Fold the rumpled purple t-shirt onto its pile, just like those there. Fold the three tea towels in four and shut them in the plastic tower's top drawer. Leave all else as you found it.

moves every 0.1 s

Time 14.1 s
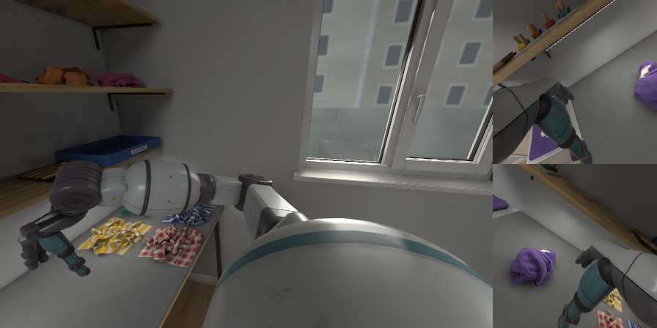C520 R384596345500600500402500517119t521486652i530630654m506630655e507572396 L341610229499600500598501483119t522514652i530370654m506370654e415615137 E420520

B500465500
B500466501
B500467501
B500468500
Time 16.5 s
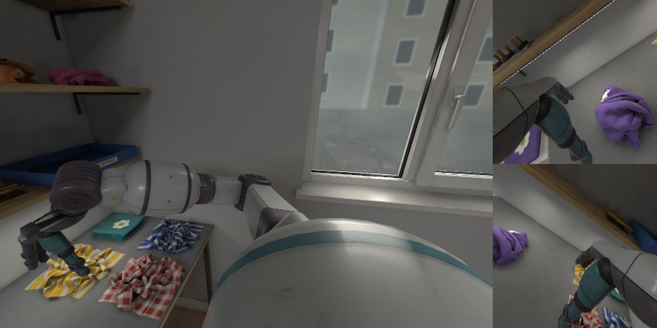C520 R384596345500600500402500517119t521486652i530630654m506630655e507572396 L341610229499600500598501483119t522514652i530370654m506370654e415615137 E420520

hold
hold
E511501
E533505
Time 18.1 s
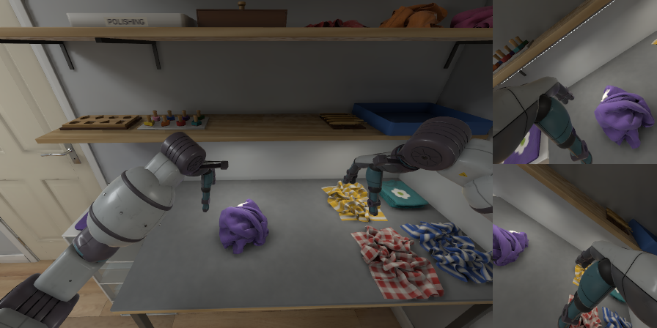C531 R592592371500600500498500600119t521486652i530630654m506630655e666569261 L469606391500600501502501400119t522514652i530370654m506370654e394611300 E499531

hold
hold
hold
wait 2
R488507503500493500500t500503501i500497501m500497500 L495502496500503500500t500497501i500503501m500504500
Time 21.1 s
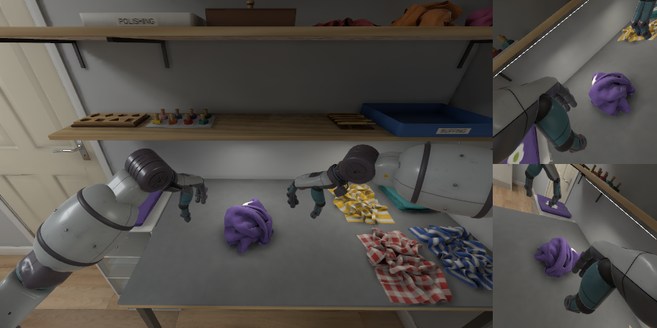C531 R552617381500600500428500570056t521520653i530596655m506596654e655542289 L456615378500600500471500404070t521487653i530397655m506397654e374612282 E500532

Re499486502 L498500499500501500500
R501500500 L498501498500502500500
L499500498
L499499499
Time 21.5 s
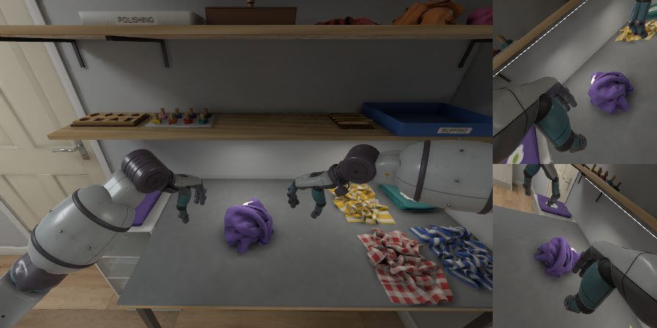C531 R552617381500600500428500570056t521520653i530596655m506596654e655538289 L456614377500600501469501405070t521487653i530397655m506397654e373611281 E500532

hold
hold
hold
R503501482500504500500
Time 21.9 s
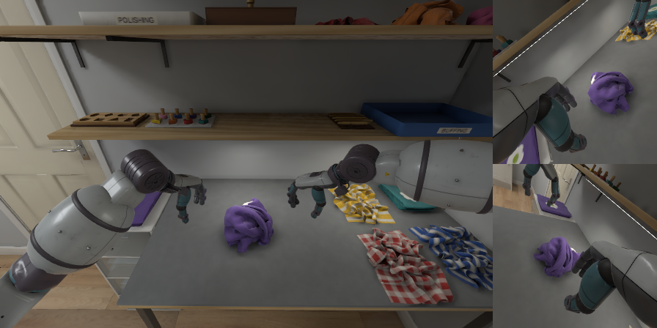C531 R553617380500600500429500570056t521520653i530596655m506596654e655538289 L455614377500600500469500405070t521487653i530397655m506397654e373611281 E500532

R505502464500508500500
R507502454500510500500
R507502454500511501500e517503468
R506503455500510500500e516504468
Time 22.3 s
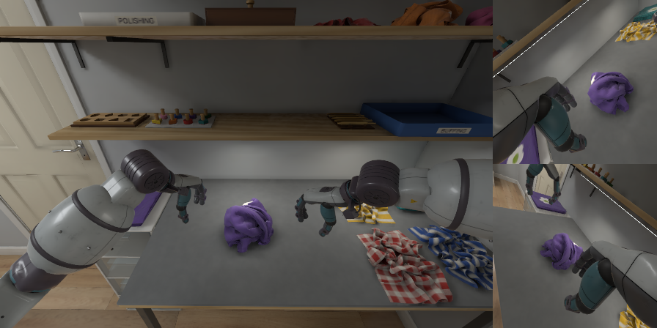C531 R555618362500600501440499580056t521520653i530596655m506596654e662539278 L455614377500600501469501405070t521487653i530397655m506397654e373612281 E500532

R505503457499510500500e514504470
R506504457499510500500e513505470
R506503460499509500500
R504501474499506500500
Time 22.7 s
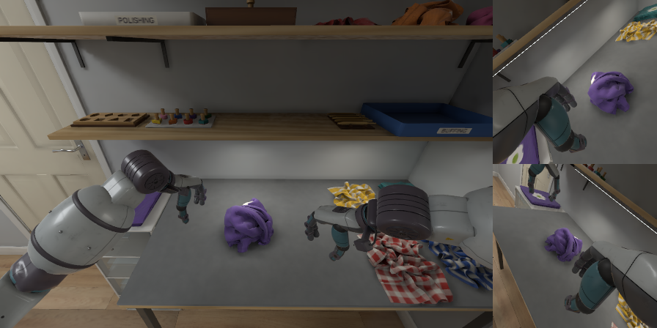C531 R558619345499600500452499588056t521520653i530596655m506596654e668542264 L455614377500600500469500405070t521487653i530397655m506397654e373612281 E500532

hold
R500501500
hold
hold
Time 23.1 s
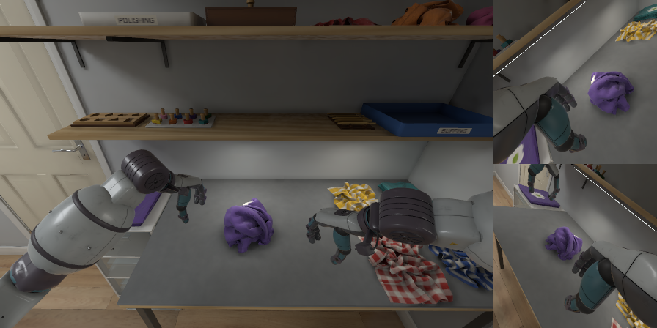C531 R558619344499600500453500588056t521520653i530596655m506596654e669542262 L455615377500600500469500405070t521487653i530397655m506397654e373612281 E500532

hold
hold
hold
hold
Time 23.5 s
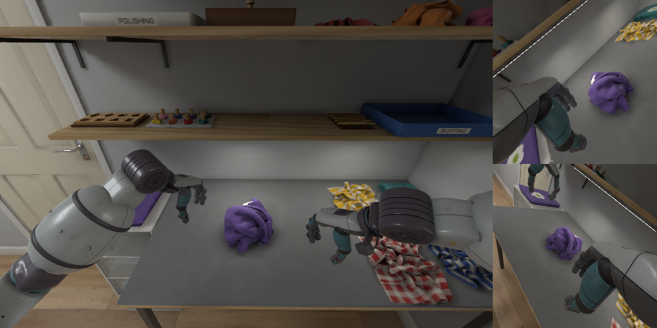C531 R558619344500600500453500588056t521520653i530596655m506596654e669542263 L455614377500600501469500405070t521487653i530397655m506397654e373612281 E500532

hold
hold
R499500499500500501500
R496501498499501502500
R493501496497502504500
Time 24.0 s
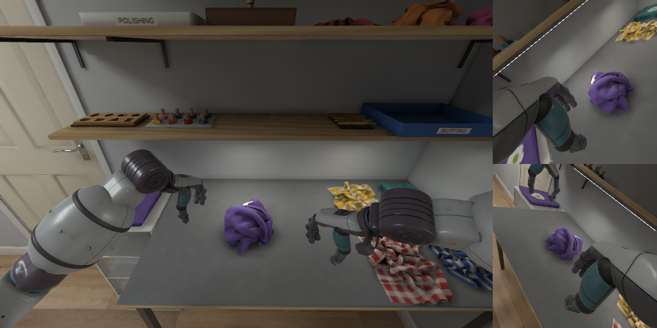C531 R558619344498600499453500588056t521520653i530596655m506596654e669542263 L455614377500600501469500405070t521487653i530397655m506397654e373612281 E500532

R490501496495502506500
R487502495494503508500
R484502494492504510500
R481501492491505512500
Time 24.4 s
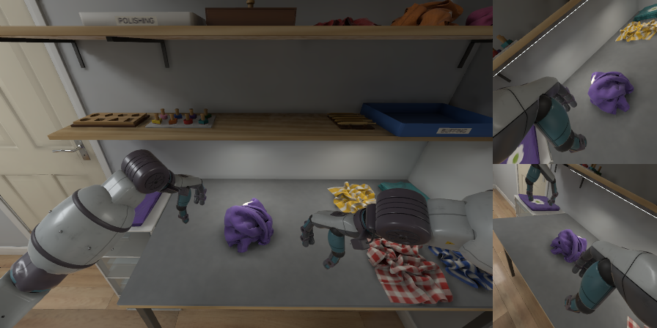C531 R552620341487599490457503590056t521520653i530596655m506596654e668543264 L455615377500600500469500405070t521487653i530397655m506397654e373612281 E500532

R478499492490506514500
R476498492488507516500e498509504
R474496492487508517500e498511504
R473494493485509518500e498510505
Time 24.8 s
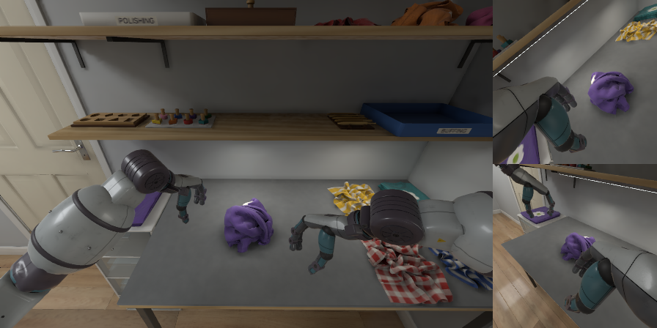C531 R541619337464590476465510593056t521520653i530596655m506596654e667546266 L455615377500600500469500405070t521487653i530397655m506397654e373612281 E500532

R472491494484510520500e497510505
R471489495482511521500e497511505
R471486497480512522500e497512506
R471483501479514523500e496513506
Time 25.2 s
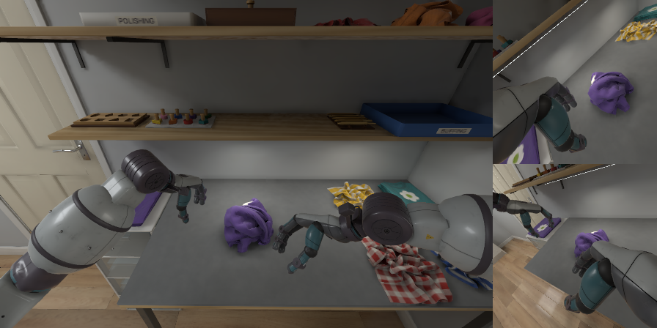C531 R527613334436567463474527593056t521520653i530596655m506596654e666550269 L455614377500600501469501405070t521487653i530397655m506397654e373612281 E500532

R473481505477515524500e496514506
R475478509476516525500e496515505
R478479513474518525500e496518505
R482477518472519525500e495519504 L500500500
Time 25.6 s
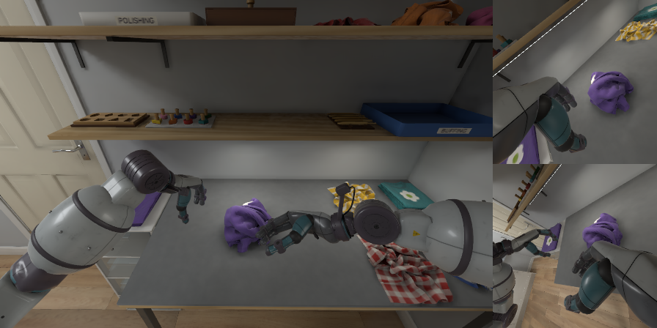C531 R515602337410526465482551584056t521520653i530596655m506596654e664557272 L455614377500600500469500405070t521487653i530397655m506397654e373612281 E500532

R487479524471519526500
R492482529469520527500
R497486533468521527500
R503490537467522527500
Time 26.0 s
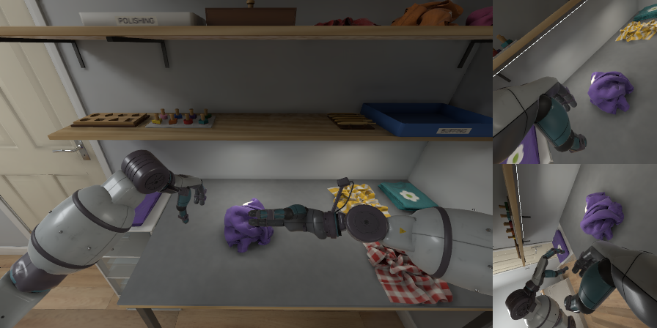C531 R510592350403478492478577559056t521520653i530596655m506596654e662565273 L455615377500600500469500405070t521487653i530397655m506397654e373612281 E500532

R509496540466522527500
R515504541464522527500
R520512541464523526500
R523520540463524526500
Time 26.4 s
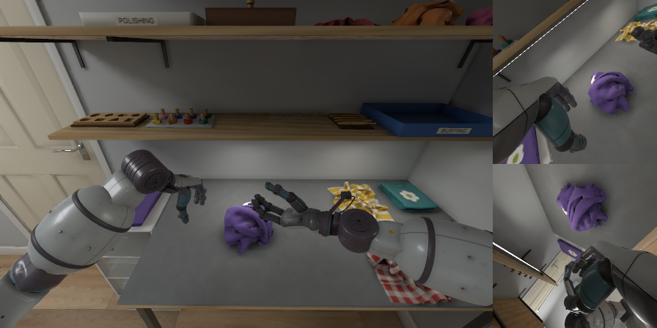C531 R517592370422452540459587525056t521520653i530596655m506596654e659575273 L455615377500600501469500405070t521487653i530397655m506397654e373612281 E500532

R526526538463524526500
R527531534464524526500e492526496
R528532530465524526500
R527533525465524526500
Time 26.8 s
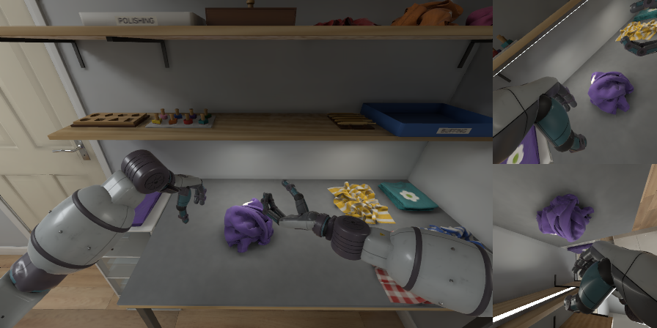C531 R530605387462464585431572500056t521520653i530596655m506596654e656585271 L455615377500600500469500405070t521487653i530397655m506397654e373612281 E500532

R524530520467524525500e491522499
R521529514468523524500e490523499
R517526509469522523500e489521500
R512520504470521522500e489518502
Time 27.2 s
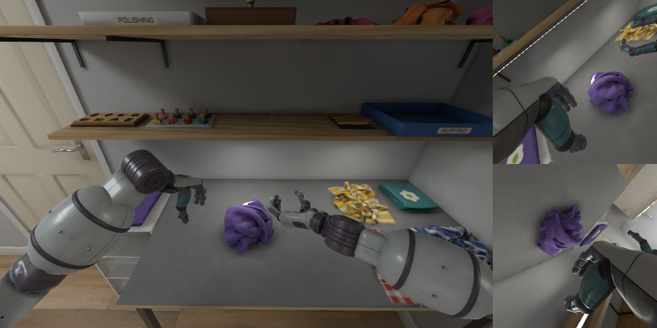C531 R541618394501503600409542499056t521520653i530596655m506596654e652593271 L455614377500600500469500405070t521487653i530397655m506397654e373612281 E500532

R507518498471520521500e488517503
R503517491471518519500e488517503
R500513487472516518500e488516504
R497512483472515517500e489515504
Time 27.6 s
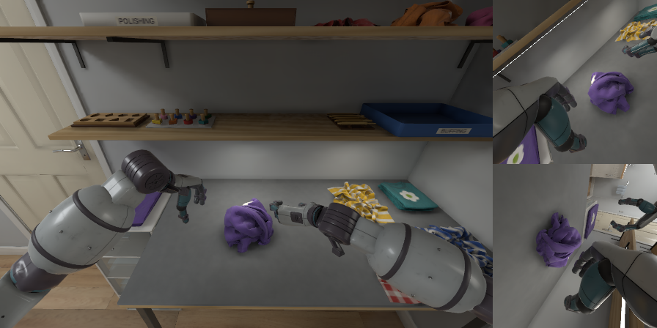C531 R544628391519547586402516512056t521520653i530596655m506596654e647601272 L455615377500600501469500405070t521487653i530397655m506397654e373612281 E500532

R494510479473513516500e489515504
R492506476475511514500e489514503
R491505474476510512500e489513502
R491502473477508511500e489512502
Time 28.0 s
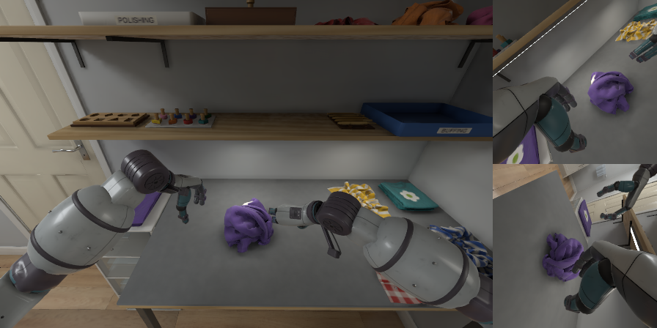C531 R541633379518579558403503526056t521520653i530596655m506596654e643606273 L455614377500600500469500405070t521487653i530397655m506397654e373612281 E500532

R490500473478506510500e490511502
R491500473479505509500e491511502
R492496474481504508500e491509502
R493496475482503506500e492508502
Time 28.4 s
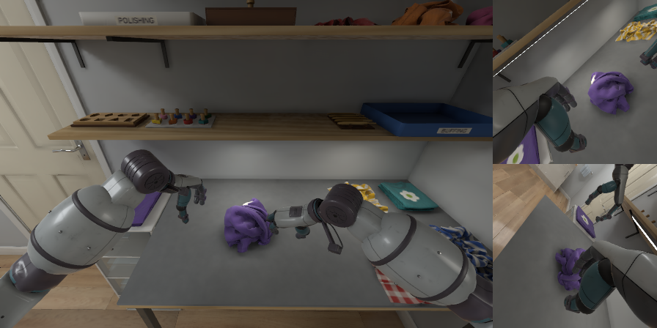C531 R537633366509595530406499533056t521520653i530596655m506596654e639611273 L455614377500600500469500405070t521487653i530397655m506397654e373612281 E500532

R494494478484502505500e493507502
R494494480486502505500e493506502
R495495482488502504500e495506501
R497495485491501503500e495505501
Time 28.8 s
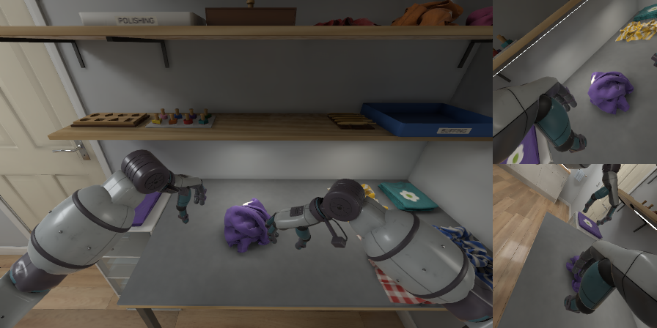C531 R534631356503599510407499536056t521520653i530596655m506596654e637614273 L455615377500600500469500405070t521487653i530397655m506397654e373612281 E500532

R498496488492500502500e496504501
R498496491494500501500e497502501
R498498494496500501500e498501501
R500499497e499501500
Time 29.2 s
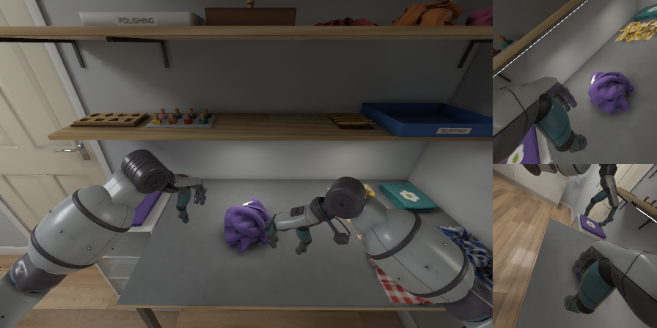C531 R533629352500600501407500537056t521520653i530596655m506596654e636615273 L455614377500600501469501405070t521487653i530397655m506397654e373612281 E500532

R500500499499500500500
hold
hold
R495506518
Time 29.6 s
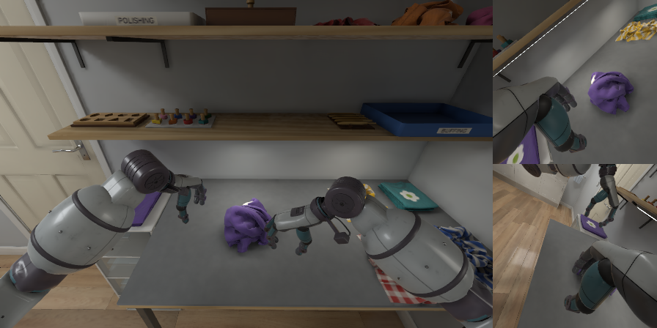C531 R533629351500600500407500537056t521520653i530596655m506596654e635615273 L455614377500600500469500405070t521487653i530397655m506397654e373612281 E500532

R490512535
R487515543
R487515543
R487515541
